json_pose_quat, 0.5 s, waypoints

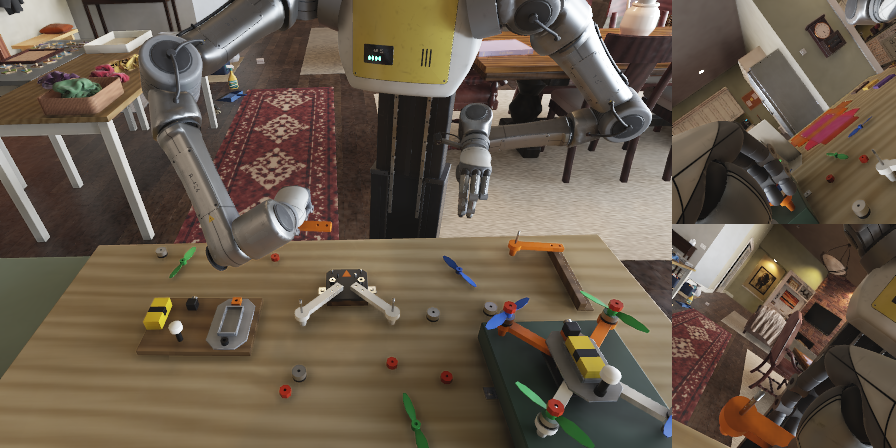R 408 -134 1015, -46 -7 -88, -87 -17 47, 14, tips 16 33 134, 26 63 135, 6 64 135, -12 46 60. L 222 195 1004, 47 8 -88, -86 -17 -48, 32, tips 15 -26 134, 25 -74 135, 7 -75 135, -11 -43 71. Base. Camera 1029 220 1532, -74 -31 -59, -37 93 -3
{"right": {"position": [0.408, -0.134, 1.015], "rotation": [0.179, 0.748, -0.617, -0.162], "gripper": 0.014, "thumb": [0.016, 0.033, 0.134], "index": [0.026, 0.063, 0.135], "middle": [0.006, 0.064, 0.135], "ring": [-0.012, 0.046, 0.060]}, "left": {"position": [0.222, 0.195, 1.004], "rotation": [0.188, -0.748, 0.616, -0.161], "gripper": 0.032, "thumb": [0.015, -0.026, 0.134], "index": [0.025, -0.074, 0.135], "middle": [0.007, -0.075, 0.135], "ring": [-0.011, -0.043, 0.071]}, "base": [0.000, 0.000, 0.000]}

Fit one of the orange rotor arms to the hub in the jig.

{"right": {"rotation": [0.178, 0.749, -0.617, -0.163], "gripper": 0.000, "thumb": [0.017, 0.054, 0.127], "index": [0.024, 0.054, 0.132], "middle": [0.006, 0.053, 0.130]}, "left": {"position": [0.112, 0.367, 0.976], "rotation": [0.022, -0.799, 0.600, -0.016], "thumb": [0.014, -0.026, 0.134], "index": [0.026, -0.075, 0.136], "ring": [-0.011, -0.044, 0.070]}}
